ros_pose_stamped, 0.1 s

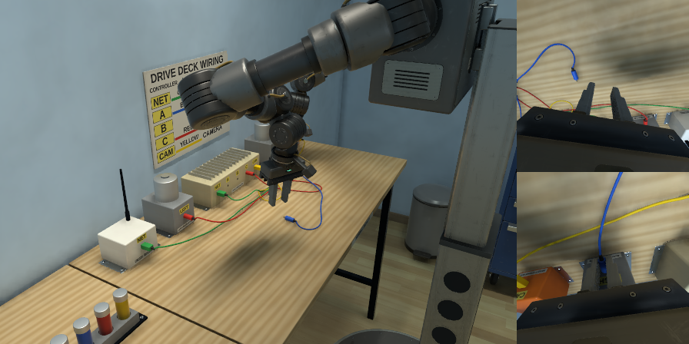R 593 -255 51, 29 1 -96, -4 100 0, 13. L 345 196 121, 15 -7 -99, 43 90 0, 30. Base. Camera -166 1094 681, 49 -76 -42, -84 -54 0
right_pose: {position: {x: 0.5930, y: -0.2554, z: 0.0506}, orientation: {x: -0.021, y: 0.989, z: 0.001, w: 0.149}}
right_gripper: {position: 0.0128}
left_pose: {position: {x: 0.3446, y: 0.1963, z: 0.1206}, orientation: {x: 0.217, y: 0.973, z: -0.017, w: 0.081}}
left_gripper: {position: 0.0299}
base: {forward: 0.0000, left: 0.0000, turn_left: 0.000}

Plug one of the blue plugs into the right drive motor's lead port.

right_pose: {position: {x: 0.5791, y: -0.2563, z: 0.0700}, orientation: {x: -0.021, y: 0.990, z: 0.001, w: 0.136}}
right_gripper: {position: 0.0298}
left_pose: {position: {x: 0.3466, y: 0.1431, z: 0.1063}, orientation: {x: 0.180, y: 0.976, z: -0.023, w: 0.121}}
